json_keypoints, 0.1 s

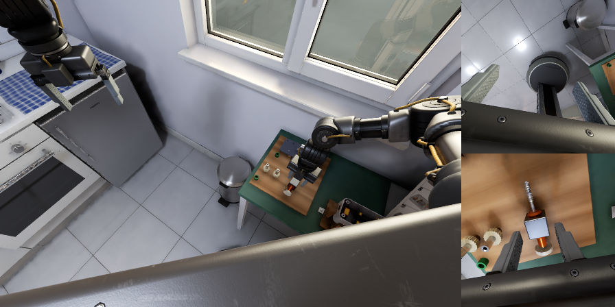R 410 -346 72, 0 0 -100, -76 -65 0, 49. L 531 252 481, 0 0 -100, 0 -100 0, 110. Base. Camera 119 -13 798, 54 -10 -84, -18 -98 0
{"right": {"points": [410.3, -345.5, 191.9, 436.6, -323.6, 71.9, 384.2, -368.0, 72.0]}, "left": {"points": [530.9, 252.3, 601.4, 530.8, 187.3, 481.4, 530.8, 317.3, 481.4]}, "base": [0.0, 0.0, 0.000]}

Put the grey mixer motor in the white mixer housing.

{"right": {"points": [411.0, -344.1, 166.6, 437.3, -322.1, 46.6, 385.0, -366.7, 46.6]}, "left": {"points": [531.2, 252.6, 601.2, 531.1, 187.5, 481.2, 531.2, 317.5, 481.1]}}
